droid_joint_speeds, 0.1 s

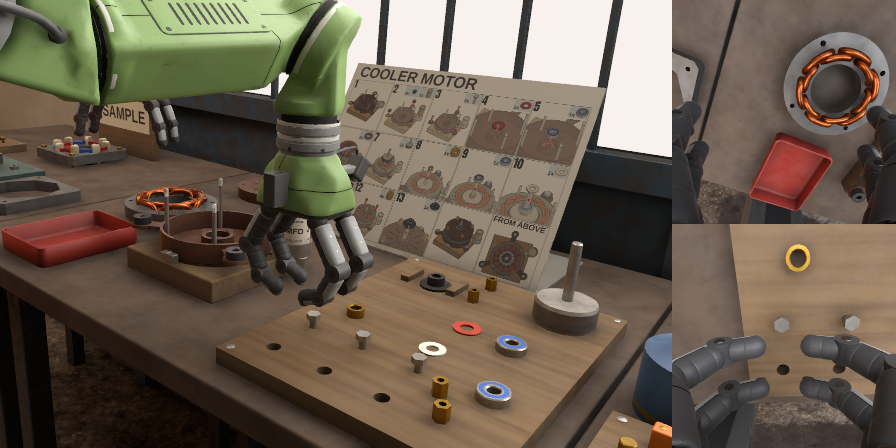R joints 3 -39 81 51 37 -114 118, 425 -217 44, 0 -1 -100, 11 -99 1, 24, tips 18 -20 131, 18 20 131, -18 20 131, -18 -20 131. L joints 14 -9 70 45 130 134 -125, 512 303 125, 0 0 -100, 48 -88 0, 126, tips 18 74 147, 18 -74 147, -18 -74 147, -18 74 147. Torso joints 736. Base. Camera 17 -644 307, 69 66 -30, 70 -71 6

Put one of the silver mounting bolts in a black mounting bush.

[-0.01, 0.10, -0.16, -0.05, -0.09, 0.16, -0.07, 0.81, 0.000, 0.000, 0.000, 0.000, 0.000, 0.000, 0.000, 0.000, 0.000, 0.000, 0.000, 0.000, 0.00, 0.01, -0.01, -0.01, 0.00, 0.00, 0.00, 0.00, 0.000, 0.000, 0.000, 0.000, 0.000, 0.000, 0.000, 0.000, 0.000, 0.000, 0.000, 0.000, -0.001, 0.000, 0.000, 0.00]
